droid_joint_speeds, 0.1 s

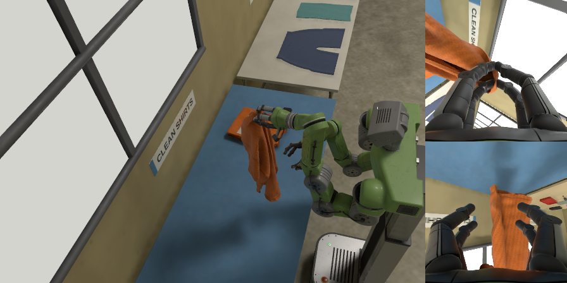R joints -4 -32 71 121 149 144 23, 427 -74 1224, 64 45 -62, -57 82 0, 74, tips 18 -45 147, 18 46 147, -18 46 147, -18 -46 147. L joints -9 70 82 28 137 141 -35, 547 80 1681, 88 -32 -34, 42 21 88, 0, tips 18 3 146, 18 -6 148, -18 -6 145, -18 5 145. Torso joints 770. Base. Camera 280 1030 2710, 30 -58 -76, -94 -31 -13

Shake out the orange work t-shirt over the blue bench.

[0.00, 0.00, 0.00, 0.00, 0.00, 0.00, 0.00, 0.43, 0.000, 0.000, 0.000, 0.000, 0.000, 0.000, 0.000, 0.000, 0.000, 0.000, 0.000, 0.000, 0.00, 0.00, 0.00, 0.00, 0.00, 0.00, 0.00, 1.00, 0.000, 0.000, 0.000, 0.000, 0.000, 0.000, 0.000, 0.000, 0.000, 0.000, 0.000, 0.000, 0.000, 0.000, 0.000, 0.00]
